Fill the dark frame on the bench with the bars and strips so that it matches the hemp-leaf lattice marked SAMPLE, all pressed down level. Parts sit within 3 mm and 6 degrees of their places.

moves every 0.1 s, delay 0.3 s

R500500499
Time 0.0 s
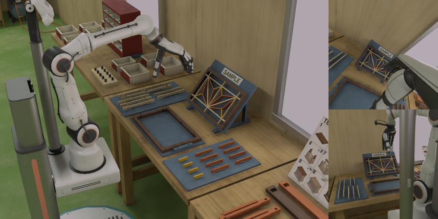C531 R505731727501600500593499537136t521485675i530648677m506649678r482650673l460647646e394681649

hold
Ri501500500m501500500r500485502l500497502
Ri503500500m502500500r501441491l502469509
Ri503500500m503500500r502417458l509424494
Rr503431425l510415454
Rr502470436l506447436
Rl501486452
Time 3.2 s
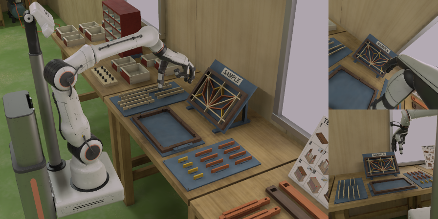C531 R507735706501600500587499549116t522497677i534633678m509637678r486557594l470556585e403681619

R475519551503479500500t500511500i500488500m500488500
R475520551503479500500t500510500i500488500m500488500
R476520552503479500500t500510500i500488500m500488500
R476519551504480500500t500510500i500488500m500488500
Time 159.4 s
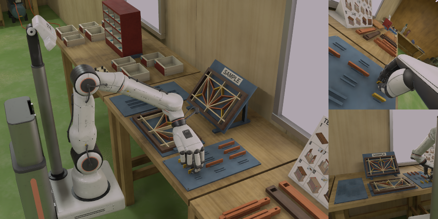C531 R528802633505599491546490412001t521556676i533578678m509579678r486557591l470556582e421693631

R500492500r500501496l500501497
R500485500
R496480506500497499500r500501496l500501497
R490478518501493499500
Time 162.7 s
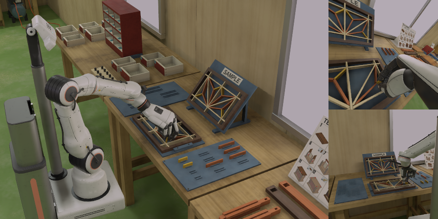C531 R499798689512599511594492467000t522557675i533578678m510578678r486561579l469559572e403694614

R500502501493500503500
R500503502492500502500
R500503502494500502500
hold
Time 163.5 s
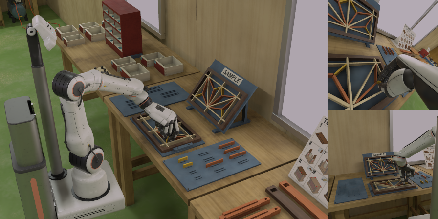C531 R500799689508600498595492469000t522557675i534578678m510578678r486561579l469559572e408693620

Rt500507498i499497499m499496498
Rt500499500i500501500m500501500
Rt500499500i500501500
Rt500499500i500502500m501502500
Rt500499500i500502500m500503500
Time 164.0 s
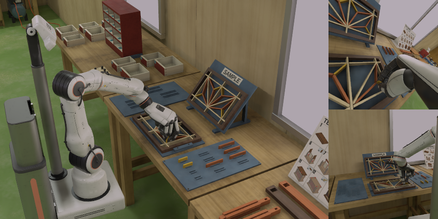C531 R500799689508600498595492469001t522556676i534578678m509578678r486561579l469559572e408693620

Rt500498499i500503500m500503500
Ri500502500m500503500
R500499499i500501500m500503501
R500498499t500501500
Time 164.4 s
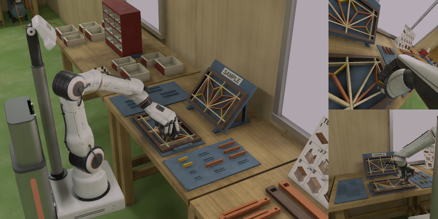C531 R499799689508600498595492469004t522554676i534580678m510579678r486561579l469559572e408693620

R500497499t500501500m500503501r501500500l499500500
R501491500m501502501
R500485500r500500501l500500501
R497487498502500504500t500498501m499500500r500496504l500500502
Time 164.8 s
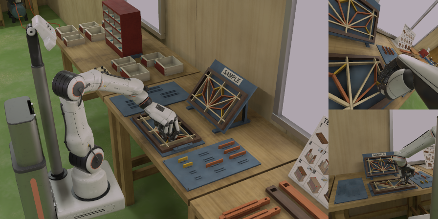C531 R499799689508600498595492469008t522552675i534582678m510582677r486561579l469559572e408693620

R494493497503499508500i500501500r499497509l502497507
R494498498503499509500t500498501r500498507l501498505
R495502499502499508500t500499501r500499504l502498507
R497507499r500500503l501499506
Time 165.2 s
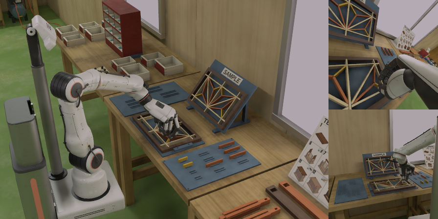C531 R499794689506600499595494469009t522553675i534582678m510584678r486560581l468559573e406693618

R499509499t500499500r500500503
R500508499r500500503
R500505499r500500503l500500501
R500503499r500500503l500500501
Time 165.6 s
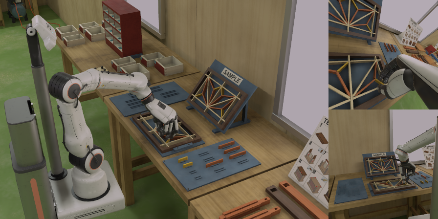C531 R496795689495600502595505470012t521550677i534583678m509584678r486557589l470556582e405694618

R500502500
hold
hold
hold
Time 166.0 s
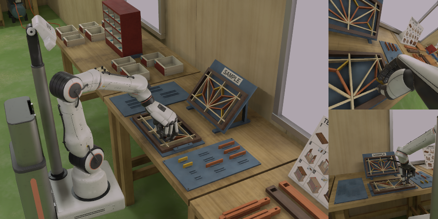C531 R496798689495600502595505470012t521550676i534583678m509584678r486557593l470556584e406693619

hold
R501495498
R505488496500502500500i501501501
R515485489500506499500
R526487481500510499500
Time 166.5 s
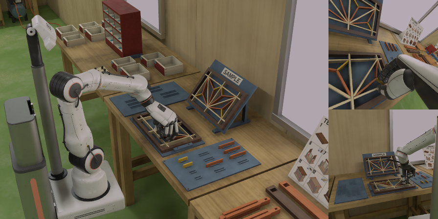C531 R496798689496600502595505470012t521550676i533582678m509584678r486557594l469556585e406693619

R538491474499514498500i499500500
R546493469498517497500
R549496467497518496500
R549498467497519495500
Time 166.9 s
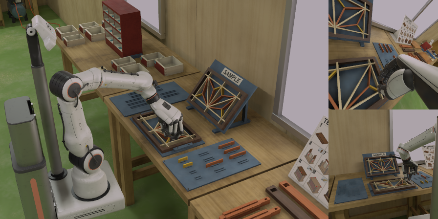C531 R504792683497600502591504460012t521550676i534583679m509584678r486557594l469556585e406693620

R550499466497519495500
R550500466496519496500
R549501467496519496500
R548503469496518496500
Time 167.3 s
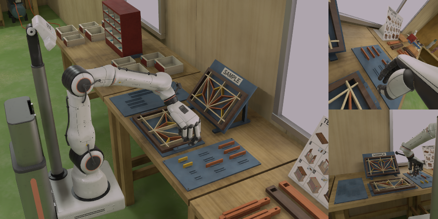C531 R526791668501600500577499436012t521550676i533584678m509584678r486557594l469556585e415693629

R541504473496515497500
R532505478496512497500
R522505485497509497500
R513505491498505498500
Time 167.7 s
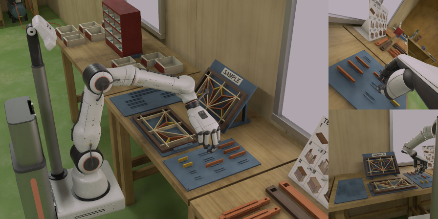C531 R545791656504600496559494419012t521550676i533584678m509584678r486557594l469556585e433695638

R507504495499503499500
R503503497
R500502499
hold
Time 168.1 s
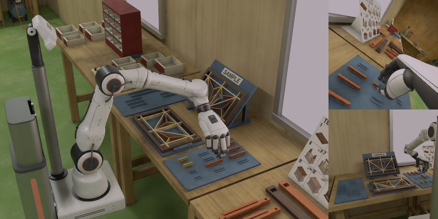C531 R556794648505600492547490412012t521550676i533584678m509584678r486557594l469556585e444699641

hold
hold
hold
R499505499
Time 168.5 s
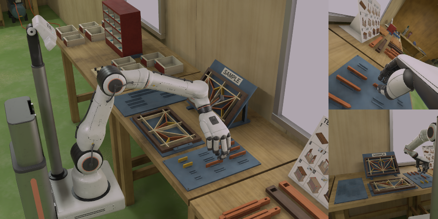C531 R557795648505599491546490412012t521550676i533584678m509584678r486557594l469556585e445700642

R499510499499500499500
R499513499
R499511500
R499508500
R500506499
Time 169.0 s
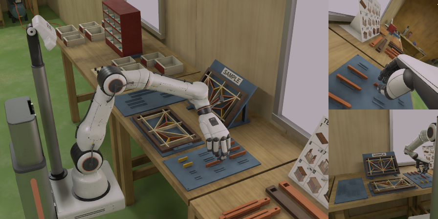C531 R557797648505599491546489412012t521550676i533584678m509584678r486557594l469556585e446700642

R500503499
R499501499
hold
hold
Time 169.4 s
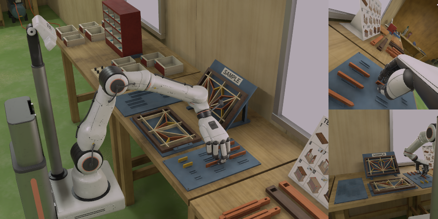C531 R557801648506599490546489412012t521550676i533584678m509584678r486557594l469556585e447701643

Rt500502501i500496500m500497500
Rt500504500i500494499m500495500
Rt500505500i500493499m500495500
Rt500506500i500494500m500495500
Rt499500500i500501500m500495500
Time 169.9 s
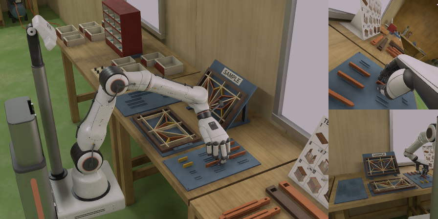C531 R557802648506599490546489412011t521550677i533583679m509583678r486557594l469556585e447701643

Rt500505498i499498499m500497499
Rt502517494i498492497m499493496r500501497l501500497
Rt503528489i497486495m499488493r500500496l501501496
Rt503530488i497485494m499485492r500500496
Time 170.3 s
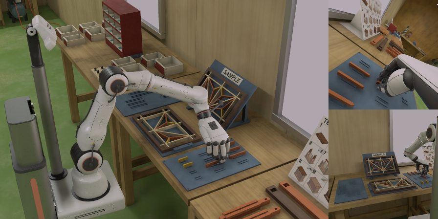C531 R557801648506599490546489412003t521553678i534577679m509578679r486557594l469556585e447701643

Rt503530488i497484494r499500496l501501496
Rt503529488i497484493r499500496
R499498500r500501496l500501497
R499495500m498484491r500501496l500501497
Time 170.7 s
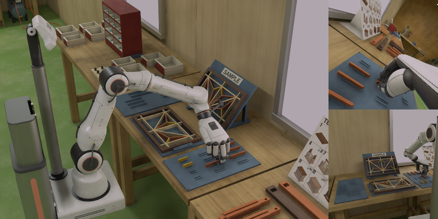C531 R557802648506599490546489412000t522556676i533577678m509578678r486557590l470556581e447701643

R499489500
R498482502m498485492r500501496l500501497
R493479508501501500500
R485478517501503499500r500501497l500501497
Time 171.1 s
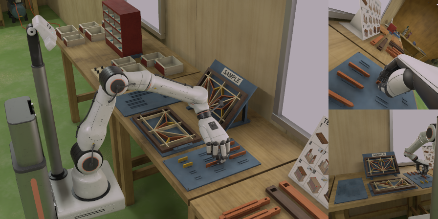C531 R557801648506599490546489412000t522556676i534577678m510577678r486558585l470558577e447700643

R474483531501505499500r499502498
R465489541500507499500
R462495545500508499500
R461497546501509499500
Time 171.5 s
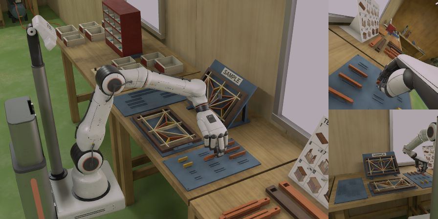C531 R554793652506599491544489411000t521556676i534577678m509577678r486559581l469559574e443699642

R461498546501509499500
R462499546501508500500
R462501546502508500500
R462502545502508500500
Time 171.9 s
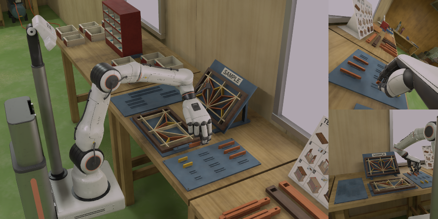C531 R540790668508599491534489407000t521556676i534577678m509577678r486560580l469559572e439698647

R461502546501508500500
R462504545501508500500
R468505537501507500500
R475505528501505500500
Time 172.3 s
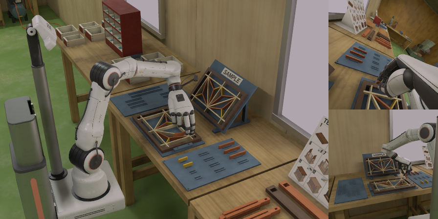C531 R522790691510599491521489403000t521556676i534577678m509577678r486560580l469559572e438700655

R483505520502503500500
R489506513502502501500
R493505506501502501500
R497503502
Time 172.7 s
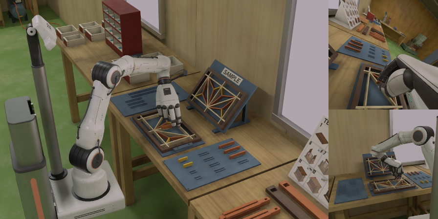C531 R508791708511599490510489401000t521556676i534577678m509577678r486560580l469559572e438704664

R499501500
R500501499
R500500499
hold
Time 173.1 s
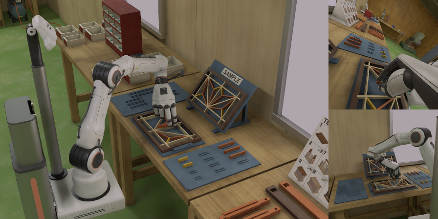C531 R504794712511599490508490401000t521556676i534577678m509577678r486560580l469559572e438705667

hold
hold
hold
hold
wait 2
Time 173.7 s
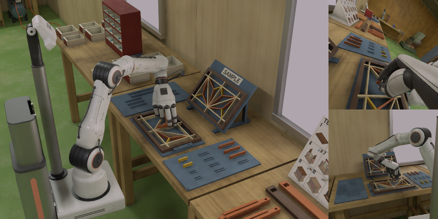C531 R504794712510599491508490401000t521556676i534577678m509577678r486560580l469559572e438705667

R499499498
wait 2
R500499499
R500500499
R499504499
R499507499500501500500
R498506499500501499500
R498504499
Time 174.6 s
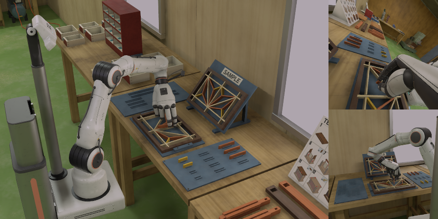C531 R504794712510599491508490401000t521556676i534577678m509577678r486560580l469559572e438705666

R496502498
R494501498
R493500499500500501500
R495500499500500503500
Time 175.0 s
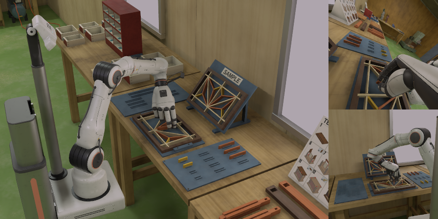C531 R504797712511599491507490401000t521556676i534577678m509577678r486560580l469559572e438706667

R498503499500500504500t504528489r500501499
R501505499500500505500
R502506499500500505500
R502506499500500505500
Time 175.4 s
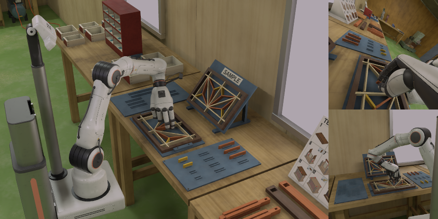C531 R501797712509599491507490401000t521556676i534576678m509577678r486560580l469559572e437705667

R501504499
hold
hold
Rt503522492i497488495m499488494
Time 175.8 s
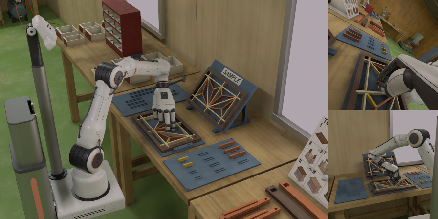C531 R502800712502599490508490401000t522556676i534576678m509577678r486561579l469559572e440707669

Rt501507498i499496499m500496498
Rt500499500i500501500m500501500
Rt500499500i500501500m500501500
Rt500499500i500502500m500502500
Rt500499500i500502500m500502500
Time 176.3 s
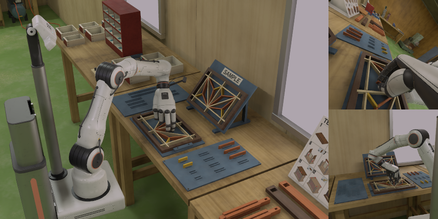C531 R502801712501600490508490401001t521555676i534577678m509577678r486561579l469559572e440707669

Rt500497500i500504500m500504500
hold
Ri500502500m500504500
hold
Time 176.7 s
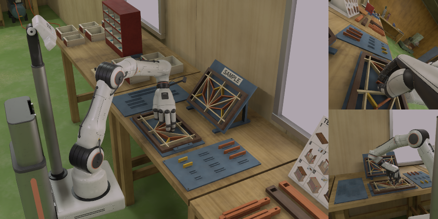C531 R502801712501600490508490401005t521553677i534579678m509580678r486561579l469559572e440707669

hold
R499498499m500503501
R499496499
R499491498r501500500l499500500
R502485497
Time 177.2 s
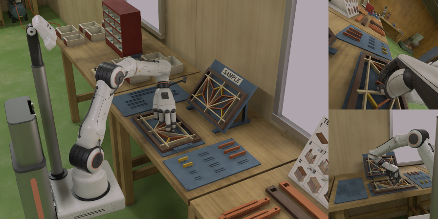C531 R502801712501600490508490401010t521551677i534582678m509582677r486561579l469559572e440707669

R512482492500499500500r500499502l500498503
R523483485500497500500i500501500m500499500r499499505l501499505
R537487477500495500500r500495507l502497508
R546491471500493500500r500498508l501499505
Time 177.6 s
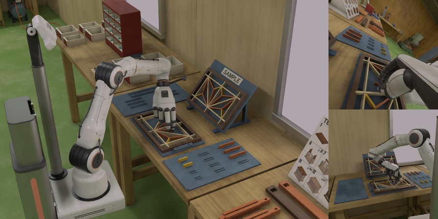C531 R502797711501600490508490401012t521550677i534582678m509585678r487561579l468559572e440706668

R549495469500493500500m500499500l500501504
R549496469500493499500r499501505l501500502
R550497469500493499500l501500502
R551497468500493498500r500500503l501499502
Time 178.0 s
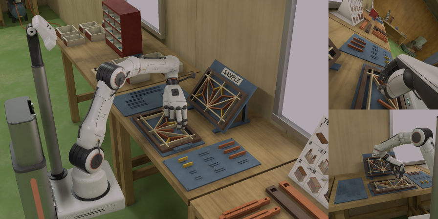C531 R515792704501600490514490401012t521550677i534583678m509584678r486557586l469556579e443705663

R550499469500493498500r500500502l500499502
R550500469499492498500
R550500469500492498500l501499501
R549500469500493498500
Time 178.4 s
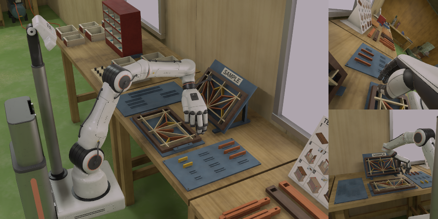C531 R539790689502600491525491404011t521550677i534583678m509583678r486557592l470557582e450707659

R550501469500493498500
R549502470500493498500
R542503474500494498500
R532504480500495498500
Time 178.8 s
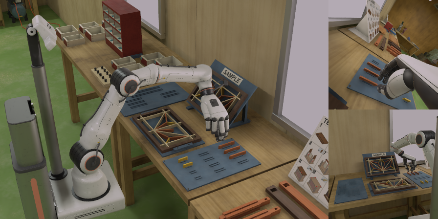C531 R562790676503600491536490407011t521550677i534583678m509583678r486557593l470555584e458710656

R522504487500496498500
R514505491
R507504495
R503503498
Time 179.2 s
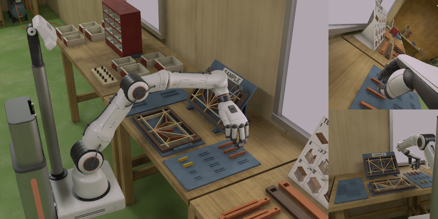C531 R580792665504600491544490411011t521550677i534583678m509583678r486557593l470555584e467715654

R501501499500499499500
R500501500
hold
hold
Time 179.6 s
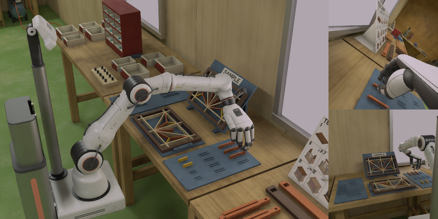C531 R584794662505599491546490412011t521550677i534583678m509583678r486557593l470555584e469717653

hold
R499499499
hold
R499502499
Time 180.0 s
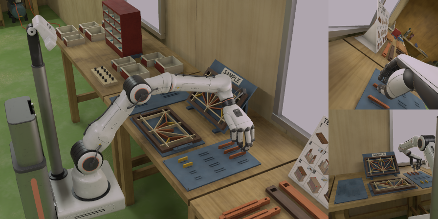C531 R585794662505599491546489412011t521550677i534583678m509583678r486557593l470555584e469717653

R499507500
R499510500
R499512500
R499510499
R499508499
R500504499
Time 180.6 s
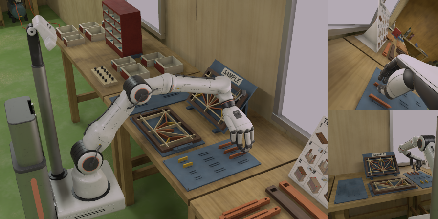C531 R585797662505599491546490412011t521550677i534583678m509583678r486557593l470555584e469717653

hold
hold
hold
hold
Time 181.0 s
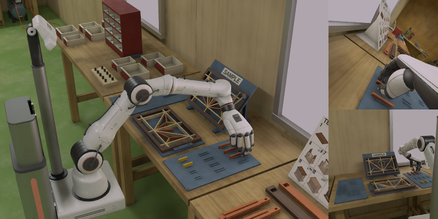C531 R585801662505599491546489412011t521550677i534583678m509583678r486557593l470555584e470718653

Rt500503500i500497500m500497500
R499499500500501500500t500505500i500495500m500495500
Rt500505500i500495500m500495500
Rt500505500i500494500m500494500
R499500499t500501500i500499500m500499500
Rt501512496i498495498m499494497r500500498l500500499
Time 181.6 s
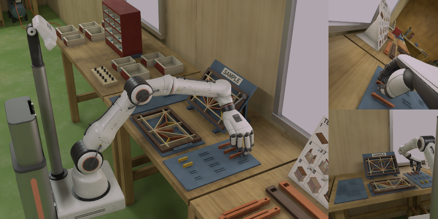C531 R585801662505599491546490412006t521553677i534581678m509580678r486557593l470555584e470718653

Rt502524491i497490495m499490494r500500496l500500496
Rt503531487i497485494m499485492r500500496l501501496
Ri497485494r500500496l501501496
Ri497484494m498484492r500500496l501501496
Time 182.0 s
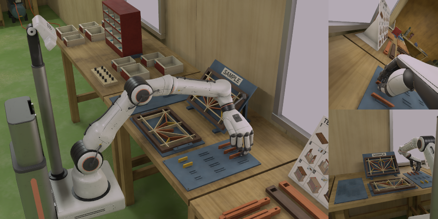C531 R585801662505599491545489412003t521554677i534578679m509578679r486557593l470555584e470718653

R500499500m498484492r500501496
R500498500r500501496l500501497
R499495500r500501496l500501497
R499489500
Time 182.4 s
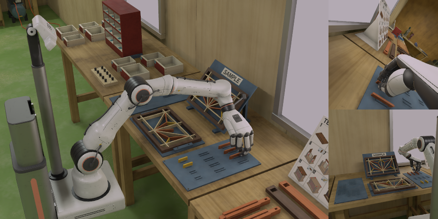C531 R585801662505599491545489412000t521557676i534578678m509578678r486557588l470557579e470718653

R497483500500498500500r499501497l500501497
R488479505501492500500
R478478512501485499500t504529488i495485494r500502498l500501498
R468482518501478499500
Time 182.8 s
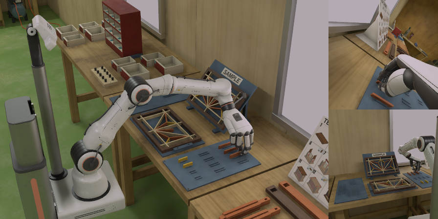C531 R585799662505599491545489412000t521556676i535577678m509578678r486558583l470558575e470718653

R461489523501473499500
R456493525501469499500r499502499
R451495528502466499500
R448497530503463500500
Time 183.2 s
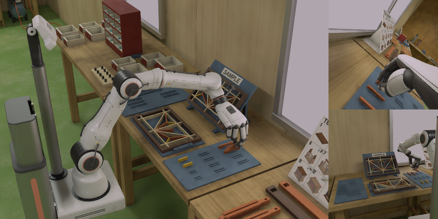C531 R576791668508599493563490423000t521557676i534578678m509578678r486560580l469559572e457707649

R449498529503463500500
R450499529503464501500
R454499527503467501500
R460499524503470501500
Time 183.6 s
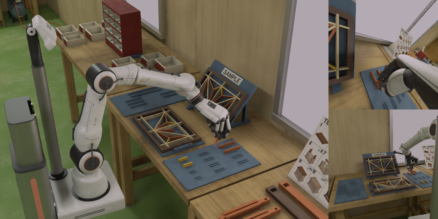C531 R556789680512599499592489463000t521557676i533578678m509578678r485561580l469559572e433695639

R466499520503474502500
R472500517503478502500
R476501515502482502500
R478500513502483502500
